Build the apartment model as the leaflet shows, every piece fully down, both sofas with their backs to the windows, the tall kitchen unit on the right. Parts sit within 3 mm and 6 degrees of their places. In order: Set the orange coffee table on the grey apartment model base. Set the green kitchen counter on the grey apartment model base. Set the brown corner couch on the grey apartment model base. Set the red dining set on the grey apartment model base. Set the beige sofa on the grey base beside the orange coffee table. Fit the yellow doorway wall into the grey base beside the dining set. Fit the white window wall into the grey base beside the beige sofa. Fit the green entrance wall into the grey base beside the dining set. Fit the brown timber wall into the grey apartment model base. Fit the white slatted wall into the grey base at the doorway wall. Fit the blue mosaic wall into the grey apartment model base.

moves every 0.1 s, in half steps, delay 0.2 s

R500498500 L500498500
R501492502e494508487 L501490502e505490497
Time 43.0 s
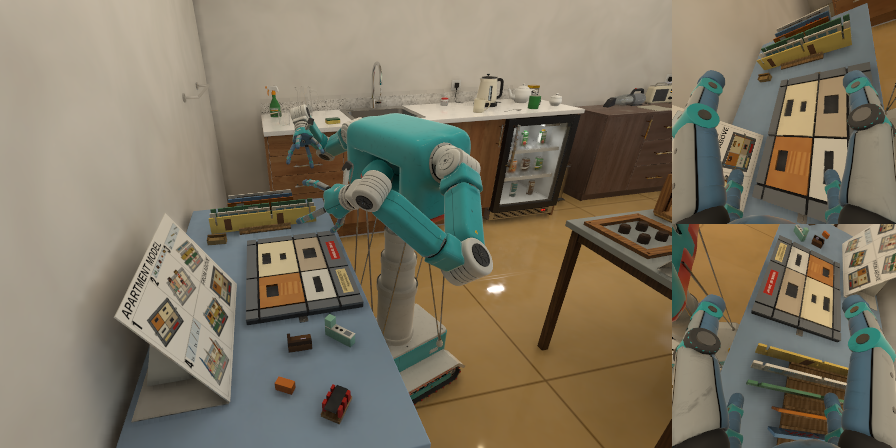C527 R465606602512561421405529508126t500427623i572500623m500572623r428500623e483624689 L485601470441546566566481572126t500573623i573500623m500427623r427500623e573622434

R503476501e483514471 L501476502e511466495
R503462501e478506462 L503460501e514448493
R500456500e479494463 L502456499e513444494
R500460500e484492468 L500462500e512450496
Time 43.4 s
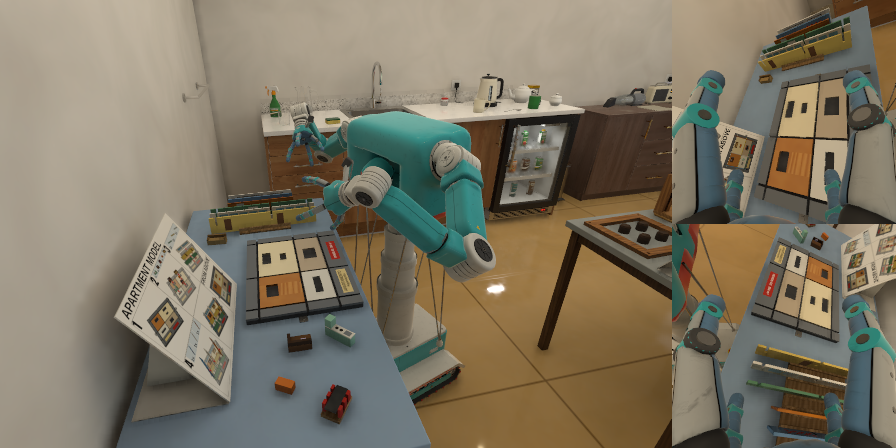C527 R465602602512560421405529508126t500427623i572500623m500572623r428500623e480625684 L485596470441546566566481572126t500573623i573500623m500427623r427500623e574615433

R500474500e487500471 L500474500e510464497
Re491508478 Le507484496
hold
hold
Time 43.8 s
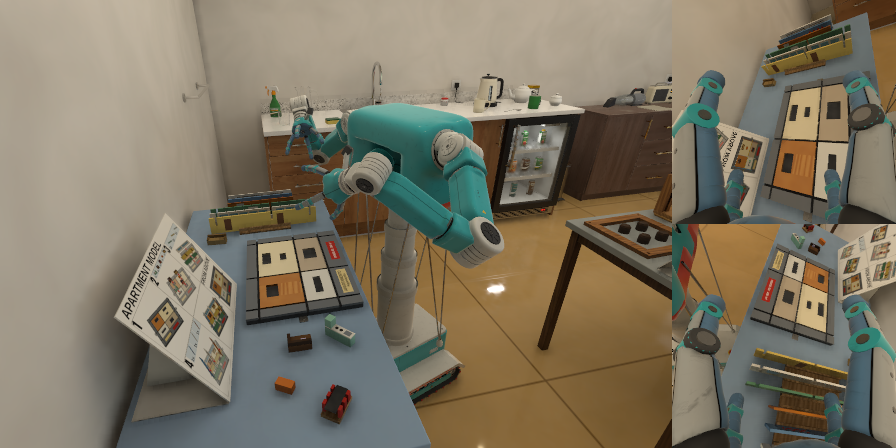C527 R465597602512560421405529508126t500427623i572500623m500572623r428500623e477625678 L485591470441546566566481572126t500573623i573500623m500427623r427500623e576607432

hold
hold
Lt500511494i498500500m500502500r502500500
Lt500521487i485500505m500515505r515500505
Lt500521485i485500504m500515504r515500504
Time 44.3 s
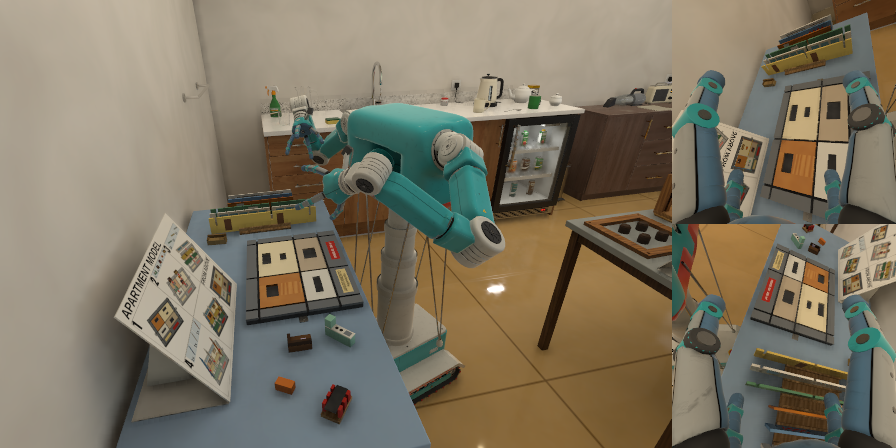C527 R465597602512561421405529508126t500427623i572500623m500572623r428500623e477625678 L485591470441546566566481572126t500573623i573500623m500427623r427500623e576607432

Lt500516488i484500504m500516504r516500504
Lt500508493i489500502m500516503r511500502
Li491500501m500516502r509500501
Li493500500m500516501r507500500
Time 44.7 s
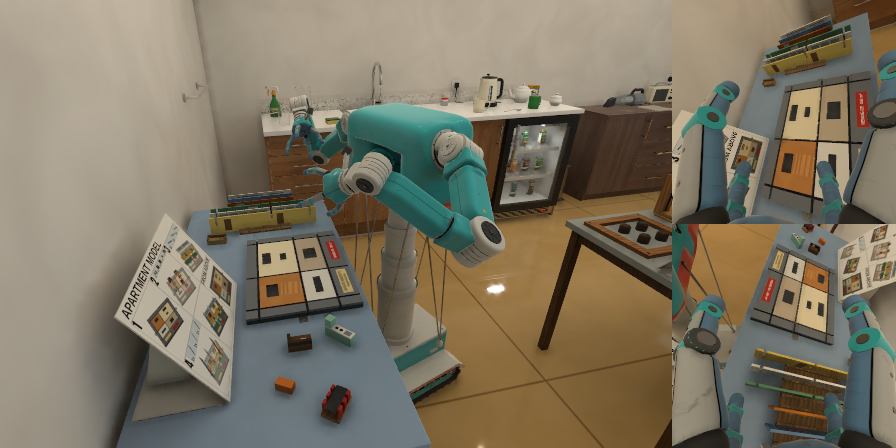C527 R465596602512561421405529508126t500427623i572500623m500572623r428500623e477625678 L485591470441546566566481572126t500596608i557500627m500443627r443500627e576607432

Li495500500m500516500r505500500
Li495500499m500516499r505500499
Li495500499m500516498r505500499
Li496500499m500515497r504500499
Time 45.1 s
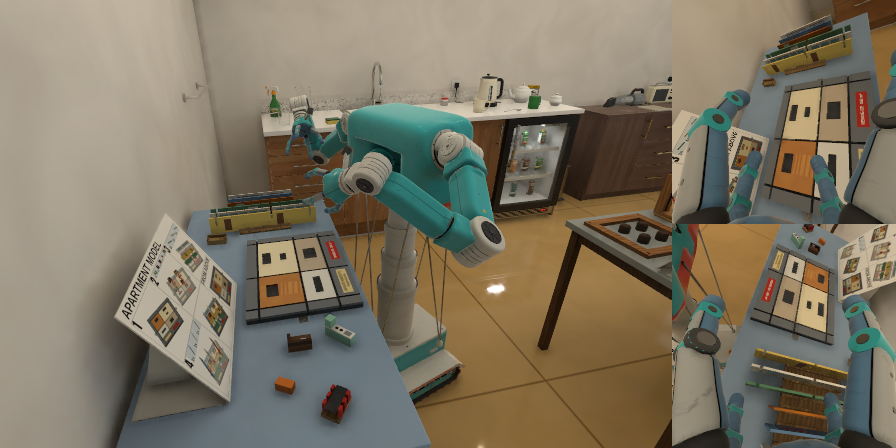C527 R465596602512561421405529508126t500427623i572500623m500572623r428500623e477625678 L485591470441546566566481572123t500598606i549500628m500462629r451500628e576607432

Li495500499m500515496r505500499
Li495500499m500515496r505500499
Li496500499m500514495r504500499
Li496500498m500514493r504500498
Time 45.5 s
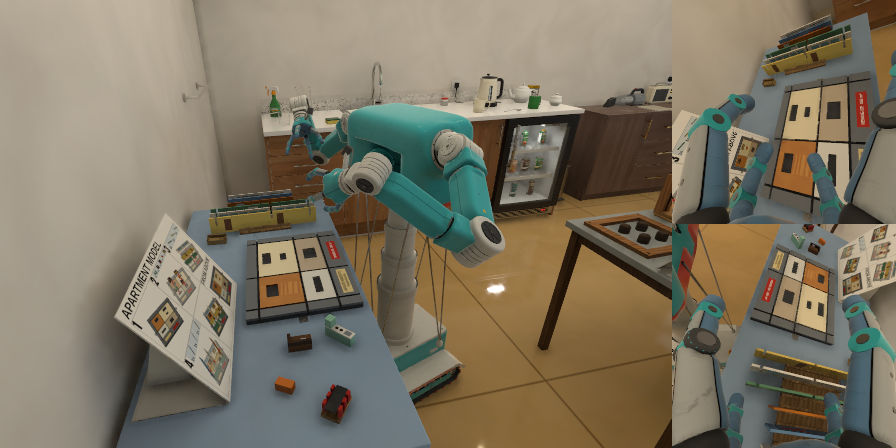C527 R465596602512561421405529508126t500427623i572500623m500572623r428500623e477625678 L485591470441546566566481572105t500599606i543500627m500480626r457500627e576607432

L503496501t500504496i496500498m500513493r504500498
Li496500498m500513492r504500498
Li497500498m500512491r503500498
Lt500503497i498500499m500512491r502500499
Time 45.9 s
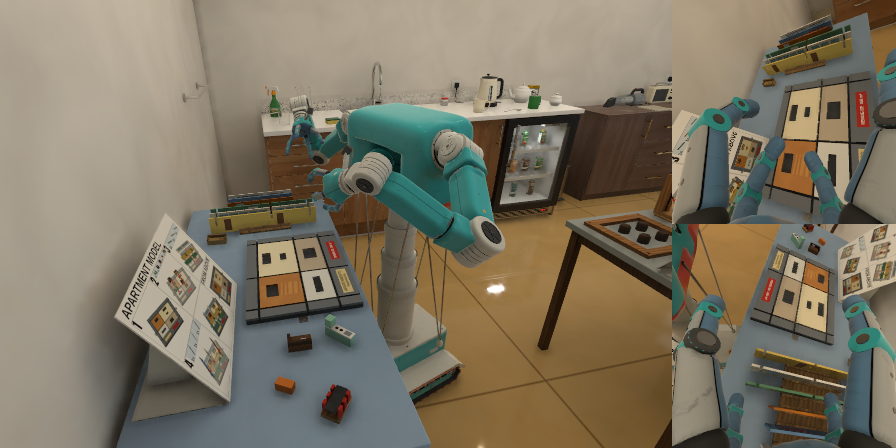C527 R465596602512561421405529508126t500427623i572500623m500572623r428500623e477625678 L486591470441546566566481572089t500598606i538500625m500496618r462500625e576607432

Lm500511490
L500490496502496495500t500502498m500510490
L497478486504490485500m500509490
L496476475504484478500m500507491
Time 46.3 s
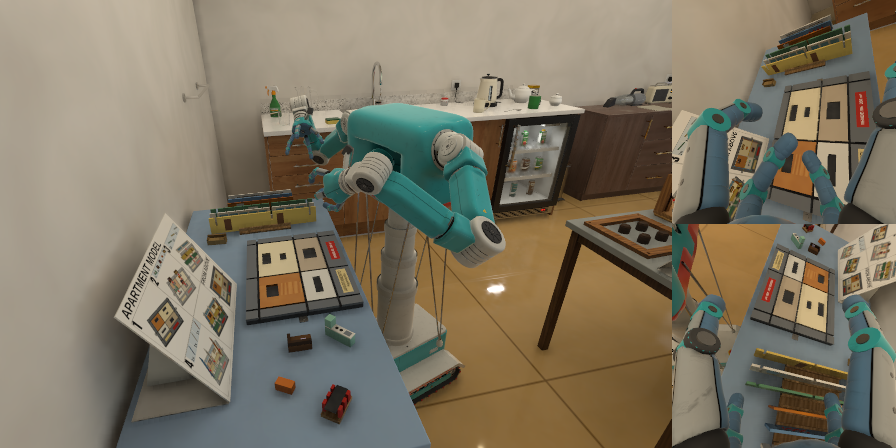C527 R465596602512561421405529508126t500427623i572500623m500572623r428500623e477625678 L486591470441547566566480572079t500602602i535500623m500510608r465500623e576606431

L495482469504478473500t500499501m500504493
L495490464505476470500m500502494
L494494461506474472500m500501495
L494496461506474472500m500501495
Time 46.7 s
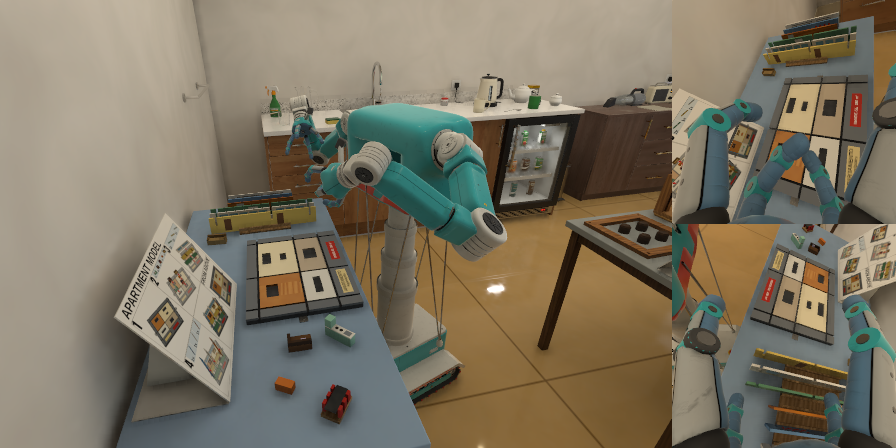C527 R465596602512561421405529508126t500427623i572500623m500572623r428500623e477625678 L485588464442554560552467579071t500602602i535500623m500517598r465500623e575598429

L494496461506472472500t500501499m500501495
L493496463505472475500m500501495
L495496462505472475500m500500495
L495496462505470475500m500500495
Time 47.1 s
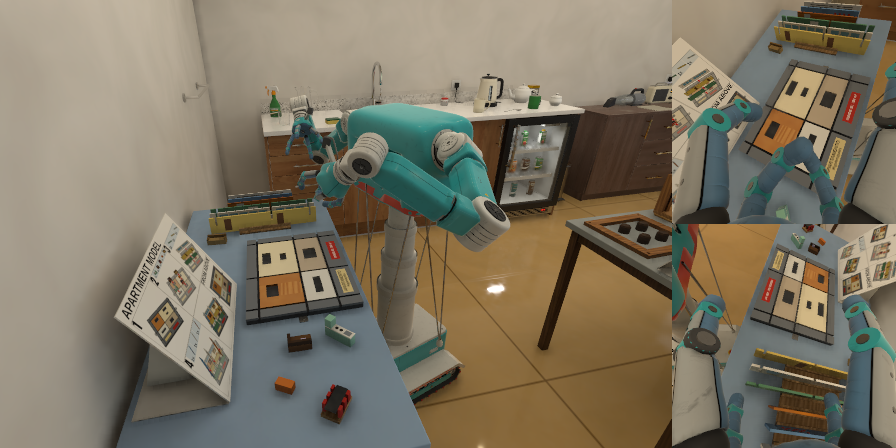C527 R465596602512561421405529508126t500427623i572500623m500572623r428500623e477625678 L483587456443564552527455585070t500602602i535500623m500518592r465500623e574591427

L494496461505470475500t500499501m500500496
L493496463504470478500m500500496
L493498463505468479500m500499496
L495498462504466480500t500501500m500499496
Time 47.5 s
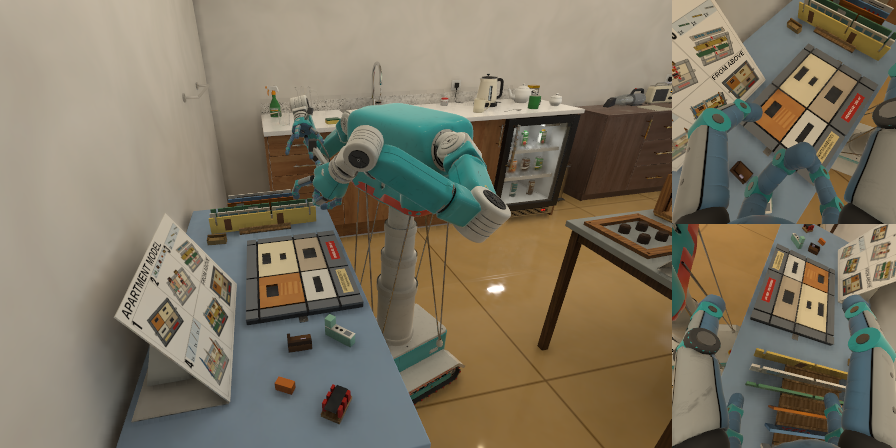C527 R465596602512561421405529508126t500427623i572500623m500572623r428500623e477625678 L481587447445572543499448586070t500602602i535500623m500518586r465500623e573585427

L495496462504466480500m500499496
L495496462504466482500m500499496
L495496462503466483500t500500499
L494496461503466483500t500500499m500500499
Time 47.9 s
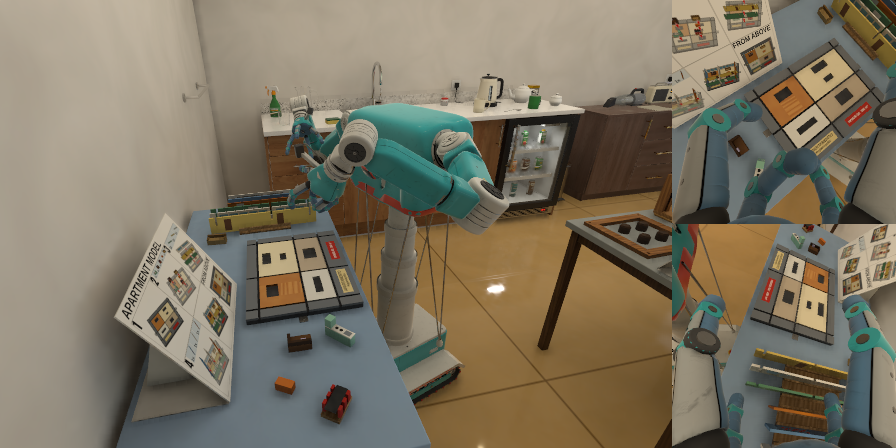C527 R465596602512561421405529508126t500427623i572500623m500572623r428500623e477625678 L480587439447579532470447580070t500602603i535500623m500518581r465500623e571580426

L493496463504466485500t500502499
L493498463503464487500
L495500462501464488500
L495500462502464490500
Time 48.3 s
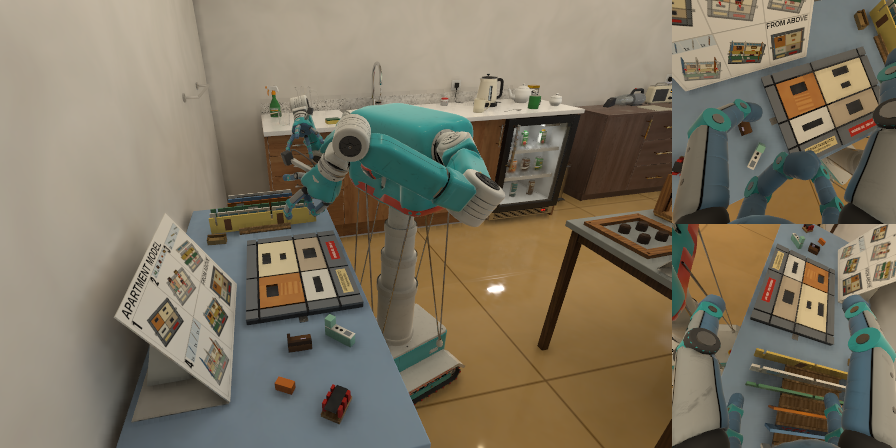C527 R465597602512561421405529508126t500427623i572500623m500572623r428500623e477625678 L478588430450584521445450567070t500601604i535500623m500517579r465500623e568576427

L493502463502462490500
L493504463502462490500
L493504463503462492500
L495508462501462493500
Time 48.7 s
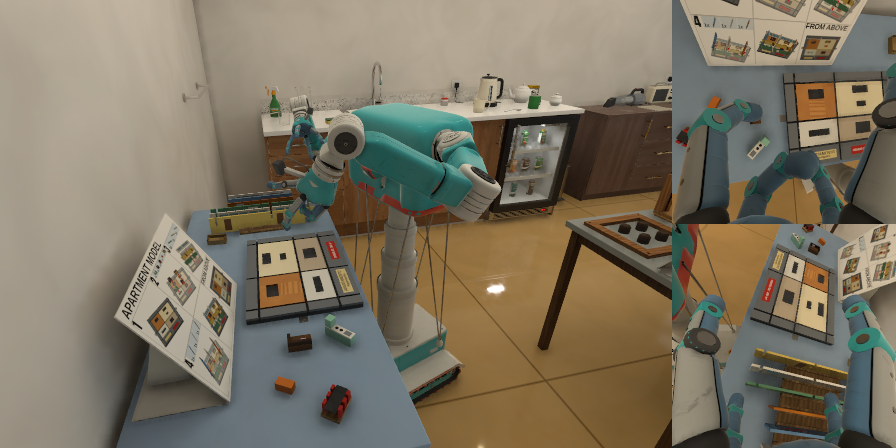C527 R465596602512561421405529508126t500427623i572500623m500572623r428500623e477625678 L477588421453588509425455548071t500602602i535500623m500517579r465500623e565574427

L495512462499462494500
L493514463500462496500
L494516465501462497500
L494522465499462498500
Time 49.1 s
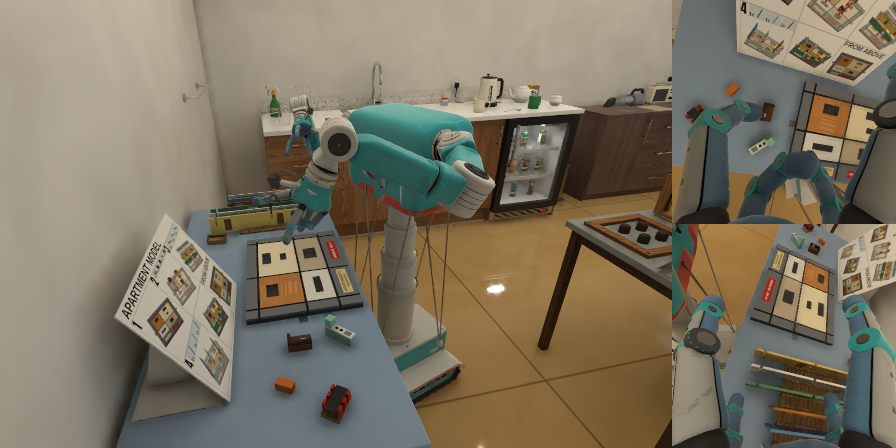C527 R465596602512561421405529508126t500427623i572500623m500572623r428500623e477625678 L475591413457590497412458524071t500602602i535500623m500517579r465500623e563573428

L494526465497462499500
L494530465498462501500
L495534467498460501500
L495540469499460503500
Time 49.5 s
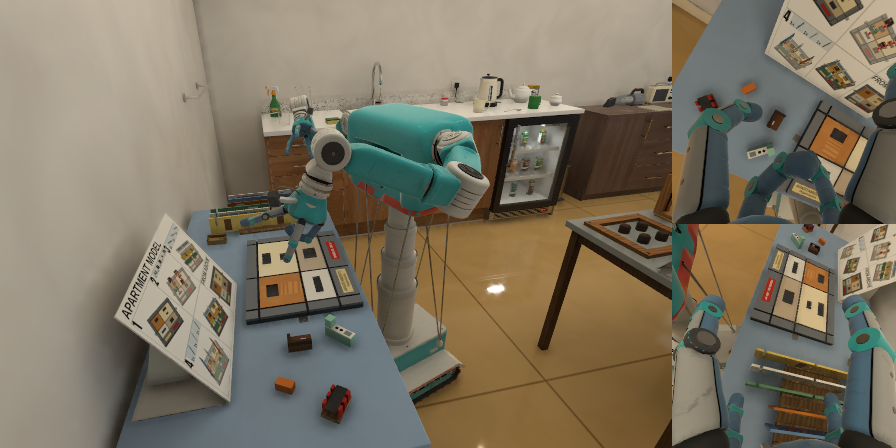C527 R465596602512561421405529508126t500427623i572500623m500572623r428500623e477625678 L474597405460591485409460498071t500602602i535500623m500517579r465500623e561574429

L496544470497462504500
L495550471496462506500
L495554473496462506500
L497560477496462506500
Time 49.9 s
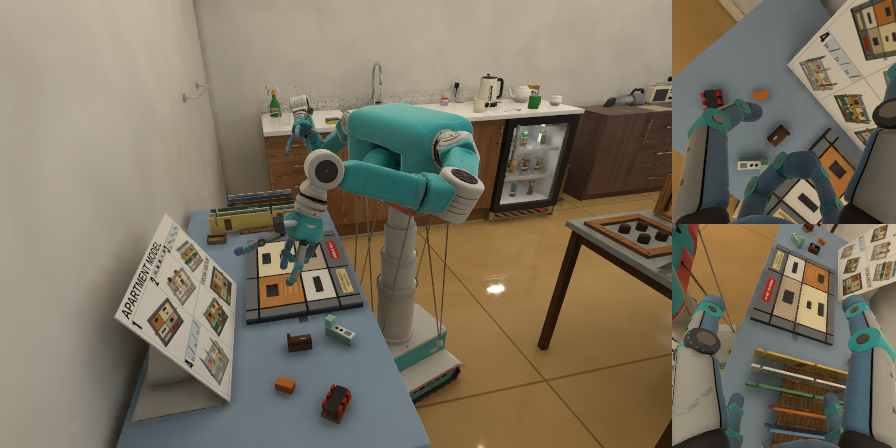C527 R465596602512561421405529508126t500427623i572500623m500572623r428500623e477625678 L473606397465590473414458473071t500602602i535500623m500517579r465500623e559578429

L497562481496464509500
L496566484496464511500
L497568486495464512500
L498574487495462512500
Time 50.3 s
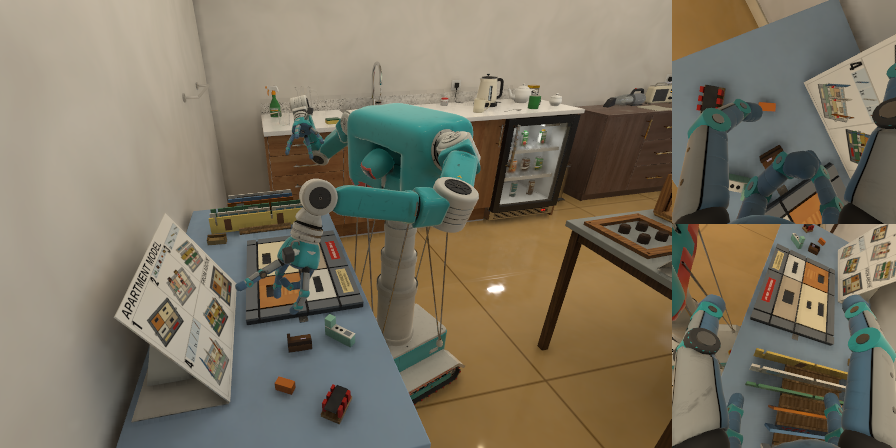C527 R465596602512561421405529508126t500427623i572500623m500572623r428500623e477625678 L472620392468587461427452451071t500602602i535500623m500517579r465500623e558585430

L499574489493464513500
L499574494494466514500
L500574496495466516500
L501570497494468514500
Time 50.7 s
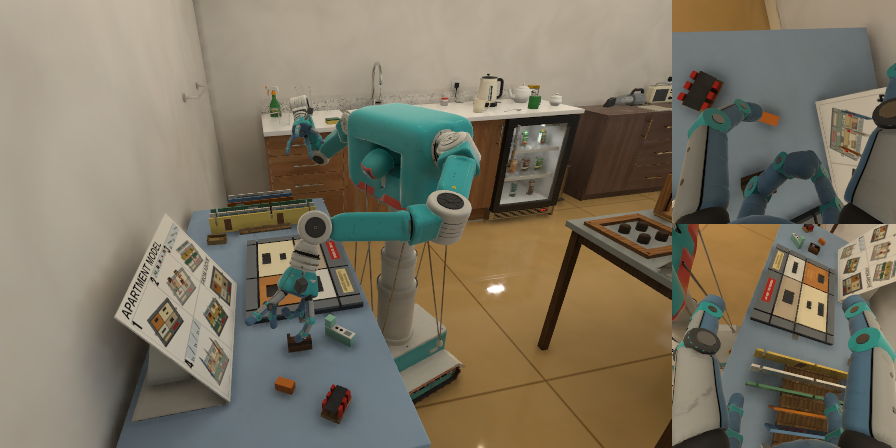C527 R465596602512561421405529508126t500427623i572500623m500572623r428500623e477625678 L471636389473582450448444436071t500602602i535500623m500517579r465500623e556594432

L500568500494470514500
L500548500495478512500
L500522500
hold
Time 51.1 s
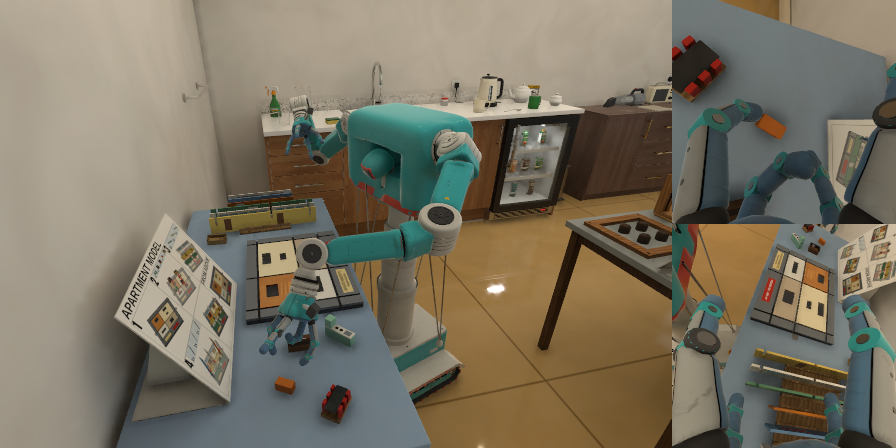C527 R465597602512561421405529508126t500427623i572500623m500572623r428500623e477625678 L471652389477577441470437429071t500602602i535500623m500517579r465500623e554603436

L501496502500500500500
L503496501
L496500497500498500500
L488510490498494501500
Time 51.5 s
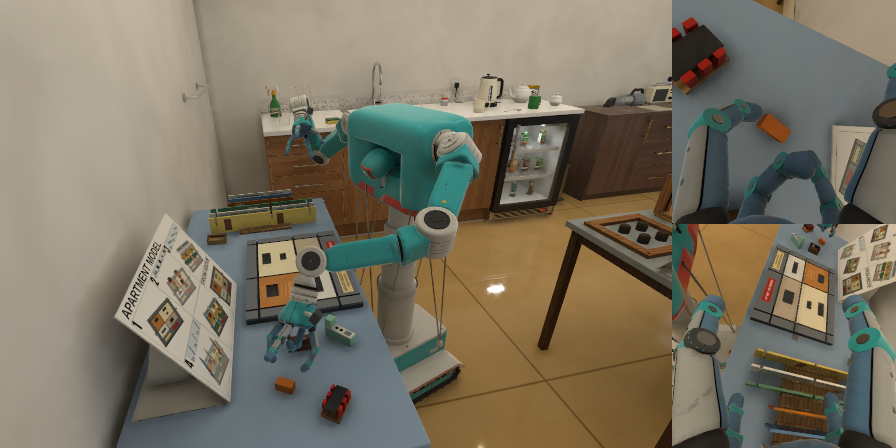C527 R465596602512561421405529508126t500427623i572500623m500572623r428500623e477625678 L471653388477577440472436429071t500602602i535500623m500517579r465500623e554603436

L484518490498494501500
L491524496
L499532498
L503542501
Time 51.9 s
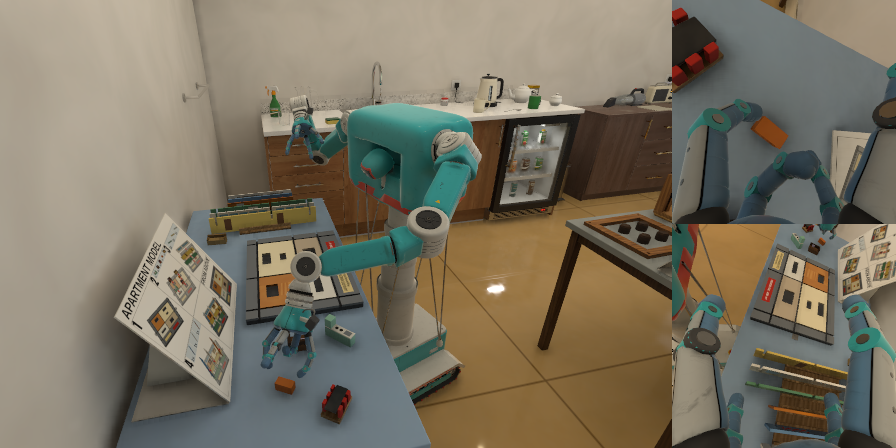C527 R464597602512561421405529508126t500427623i572500623m500572623r428500623e477625678 L468657387479576439475435428071t500602602i535500623m500517579r465500623e549604439

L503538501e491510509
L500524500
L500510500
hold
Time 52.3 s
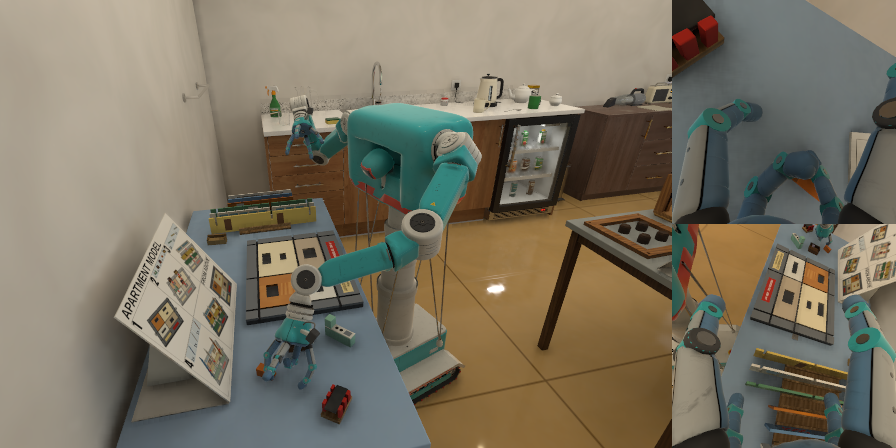C527 R464596602512561421405529508126t500427623i572500623m500572623r428500623e477625678 L468665387479576439475435428071t500602602i535500623m500517579r465500623e547607441

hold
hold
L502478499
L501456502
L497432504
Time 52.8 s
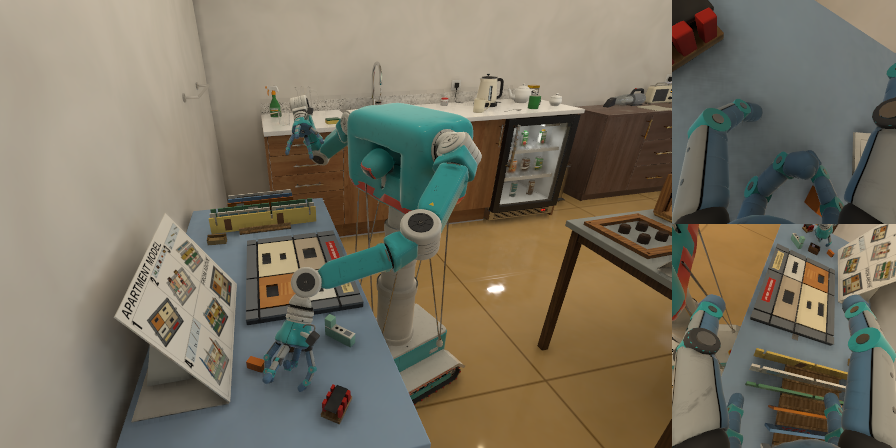C527 R465597602512561421405529508126t500427623i572500623m500572623r428500623e477625678 L468665387479576439475435428071t500602602i535500623m500517579r465500623e547606441

L493420508500502500500
L478414518500504500500
L459422534500504500500
L440448550502504499500
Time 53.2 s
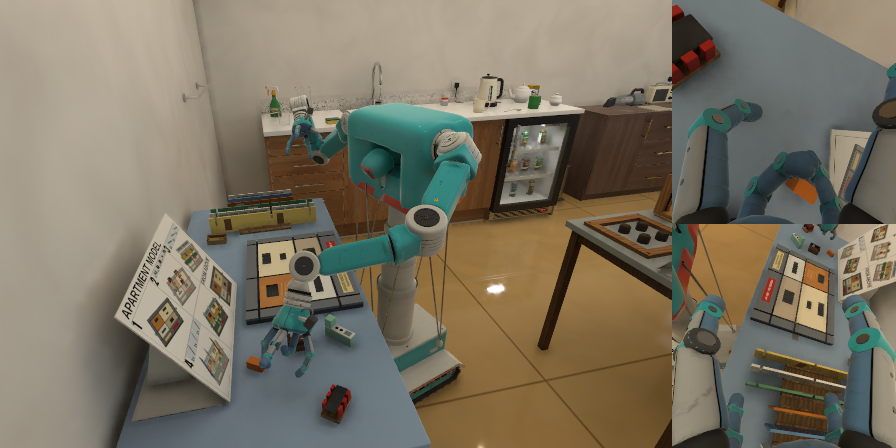C527 R465596602512561421405529508126t500427623i572500623m500572623r428500623e477625678 L467651388478576439474435429071t500602602i535500623m500517579r465500623e548600438

L432480556502504499500
L441506548500504500500
L461520533
L479516517500502500500
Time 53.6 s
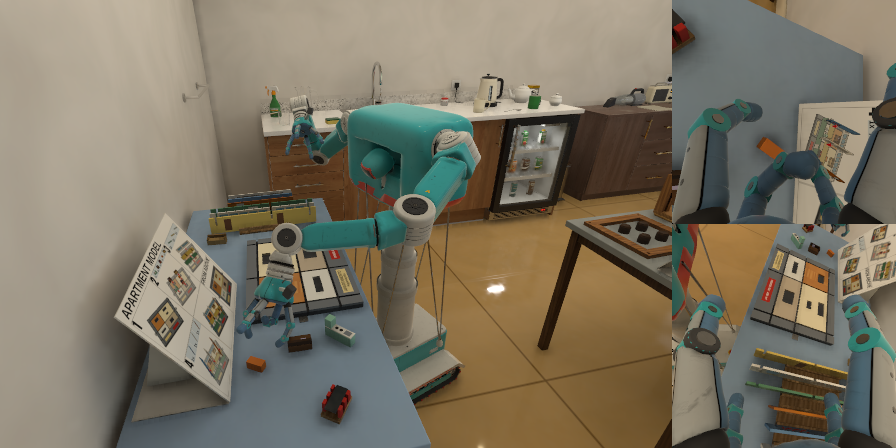C527 R464597602512561421405529508126t500427623i572500623m500572623r428500623e477625678 L454643398476577440472436429071t500602602i535500623m500517579r465500623e537597444

hold
hold
hold
R503502501e497510495 L503504501
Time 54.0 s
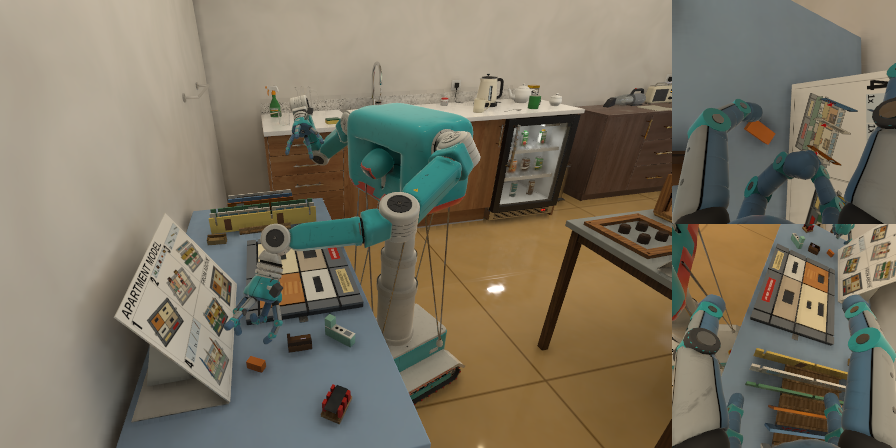C527 R465596602512561421405529508126t500427623i572500623m500572623r428500623e477625678 L450646401476577440471436429071t500602602i535500623m500517579r465500623e534598446

R501516502e494528487 L501518502e500516496
R500532500e492546484 L501534502e501528493
R500542500e504542504 L500542500e501536493
R500544500e520522535 L502542499e501540493
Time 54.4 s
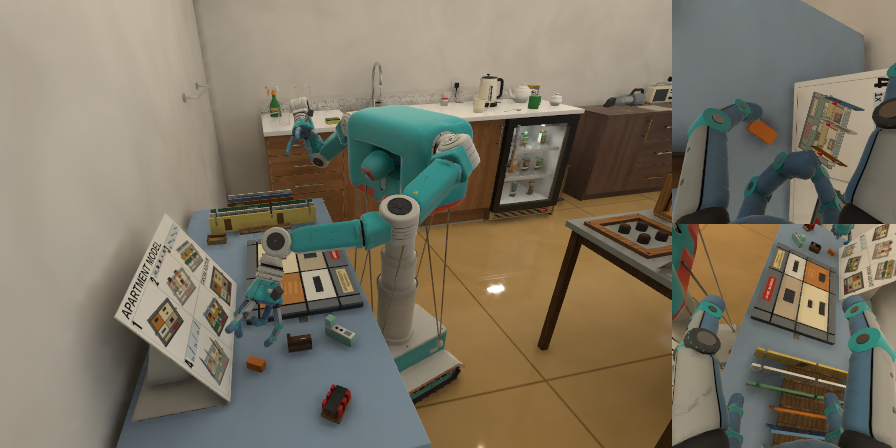C527 R465601602512561421405529508126t500427623i572500623m500572623r428500623e476630676 L450650401476577440471436429071t500602602i535500623m500517579r465500623e534601446

R503538501e523502551 L503534501e501536493
R504522503e519492542 L503520501e501524493
R503506501e513490525
hold
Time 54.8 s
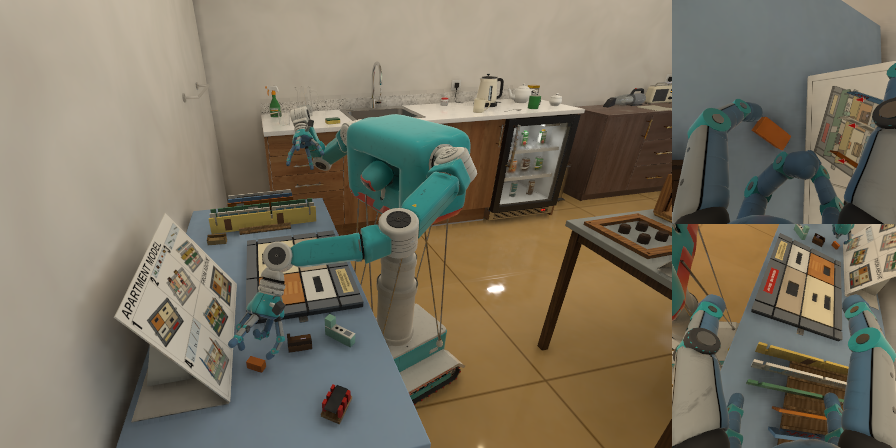C527 R465609602512561421405529508126t500427623i572500623m500572623r428500623e480632684 L450659401476577440471436429071t500602602i535500623m500517579r465500623e534608444

hold
hold
hold
L498510501499496503500
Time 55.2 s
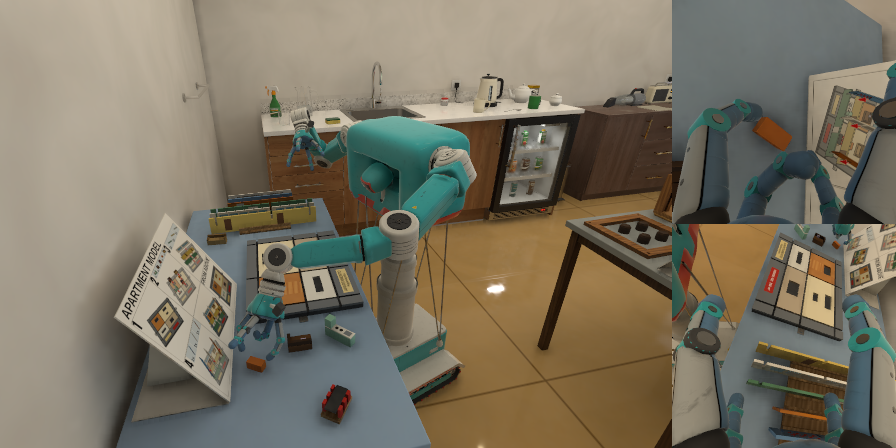C527 R465609602512560421405529508126t500427623i572500623m500572623r428500623e481631685 L450658401476577440471436429071t500602602i535500623m500517579r465500623e534608444

L498522501499494503500
L499528503
L499524503
L503518501
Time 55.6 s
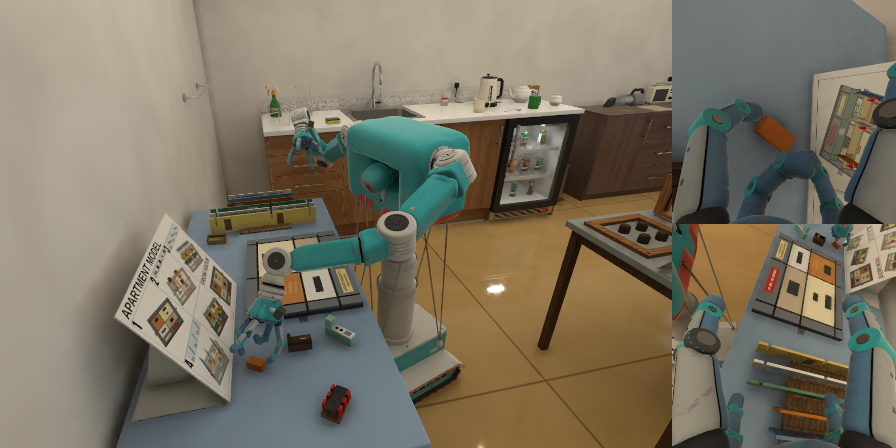C527 R465609602512561421405529508126t500427623i572500623m500572623r428500623e481631685 L450662401476576440473435429071t500602602i535500623m500517579r465500623e533610446

L502514499
hold
hold
L501496502
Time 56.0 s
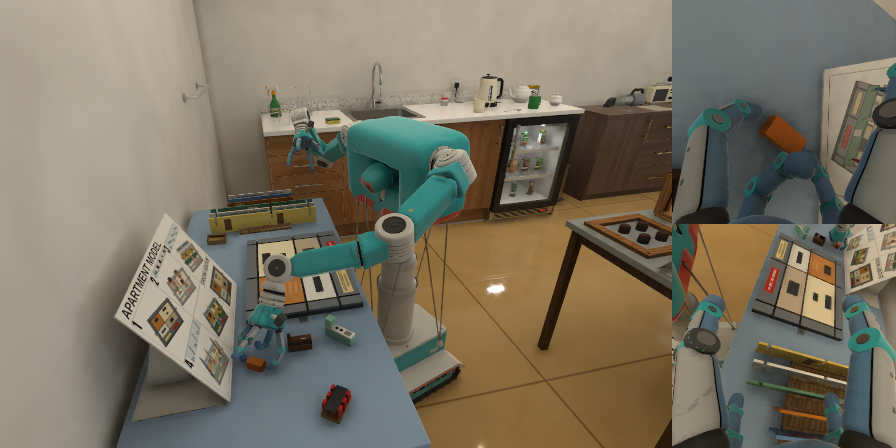C527 R465609602512561421405529508126t500427623i572500623m500572623r428500623e481631685 L450666401476576440473435429071t500602602i535500623m500517579r465500623e532612447

hold
Li491500500r509500500
hold
Li491500500r509500500
Li493500500r507500500
Li496500500r504500500
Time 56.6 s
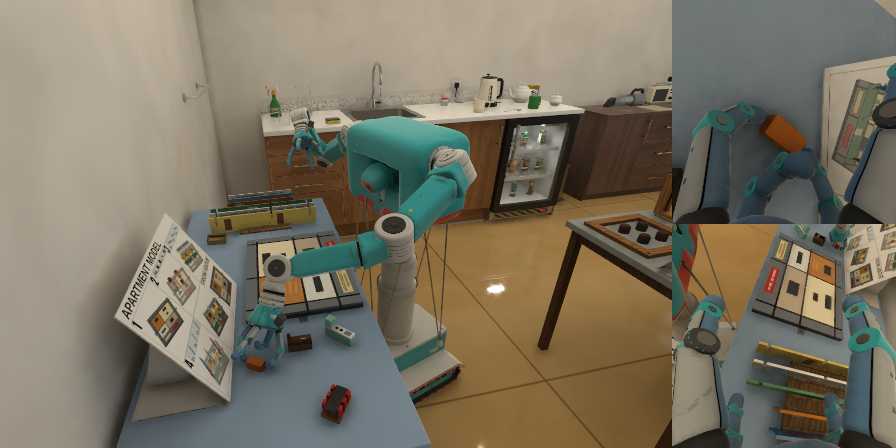C527 R465609602512561421405529508126t500427623i572500623m500572623r428500623e481631685 L450666401476576440473435429071t500602602i528500623m500517579r472500623e532612447

Li496500500r504500500
Li495500499r505500499
Li493500498r507500498
Li491500497r509500497
Li490500496r510500496
Li490500496
Li489500496r511500496
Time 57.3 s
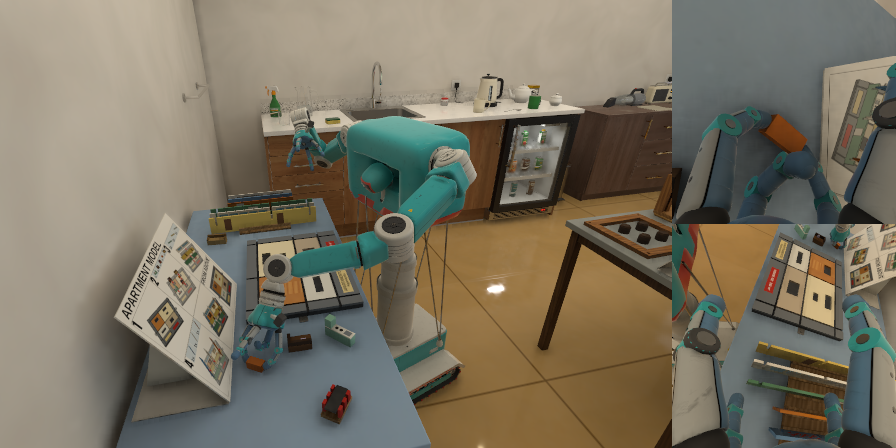C527 R465609602512561421405529508126t500427623i572500623m500572623r428500623e481631685 L450666401476576440473435429071t500602602i524500624m500517579r476500624e532612447

hold
L501494502
L501482502
L502466504500502500500
L501450520502508499500
L502442539503512496500
L503448568503518496500
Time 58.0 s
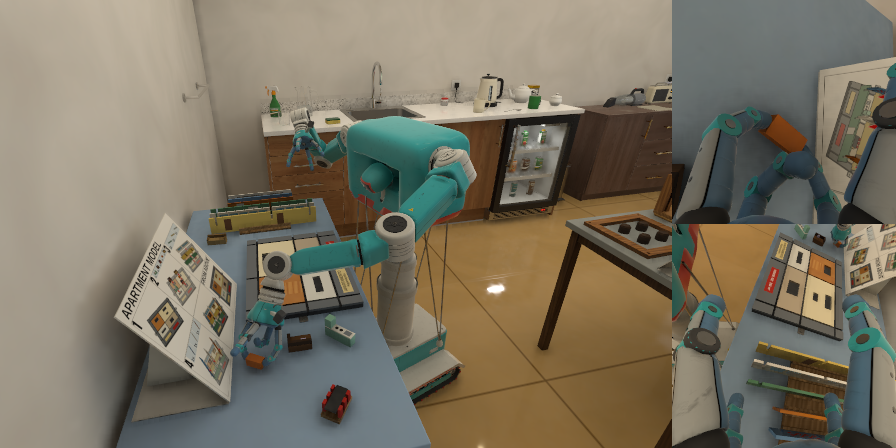C527 R465609602512561421405529508126t500427623i572500623m500572623r428500623e481631685 L450661402476576440472435429071t500602602i524500624m500517579r476500624e534609444

L502462593504524494500
L503480604504526494500
L502492606504526494500
L502498606504526494500
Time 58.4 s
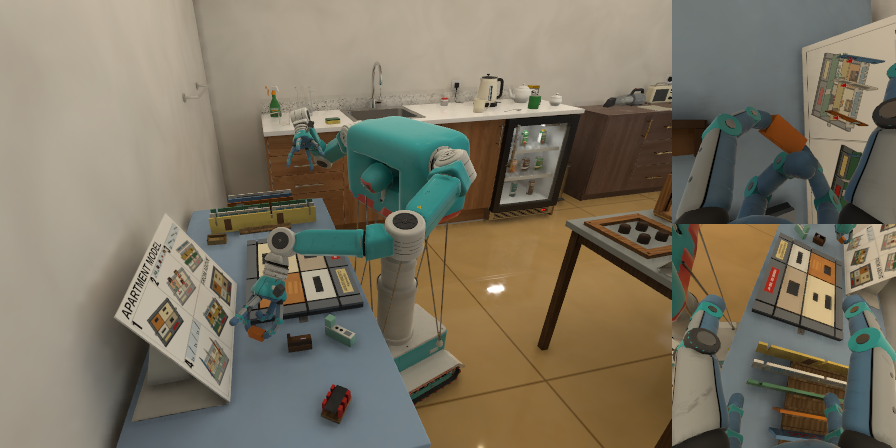C527 R465609602512561421405529508126t500427623i572500623m500572623r428500623e481631685 L450652418470578446460438433071t500602602i524500624m500517579r476500624e538607441

L500498607503526492500
L500498607503526492500
L500498607503526492500
L502498606503526492500
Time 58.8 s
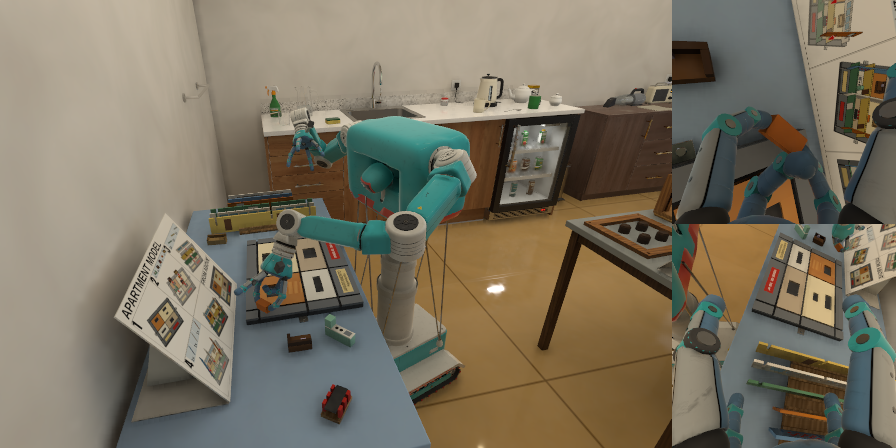C527 R465609602512561421405529508126t500427623i572500623m500572623r428500623e481631685 L449652442464581454444441441071t500602602i524500624m500517579r476500624e537608442

L502496606501526493500
L500496607501526493500
L499496606501526493500
L499498606501528493500
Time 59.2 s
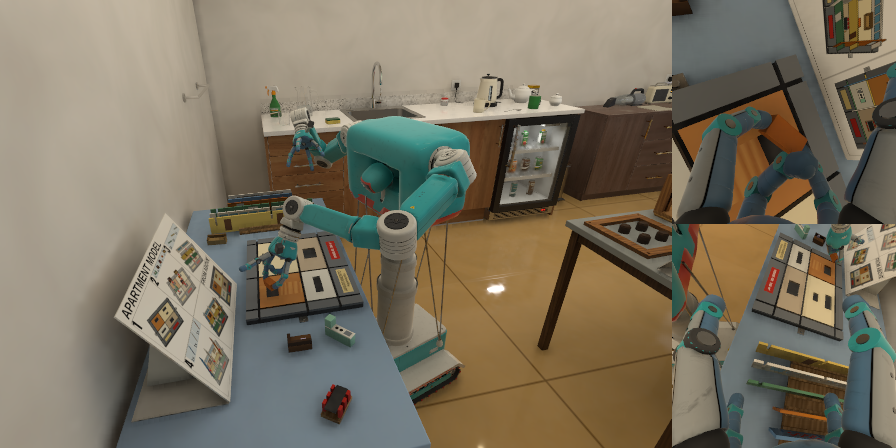C527 R465609602512561421405529508126t500427623i572500623m500572623r428500623e481631685 L449652465460583462431445453071t500602602i524500624m500517579r476500624e531609447

L500498607501528493500
L502496606500526491500
L502496606500526491500
L499498601499524494500
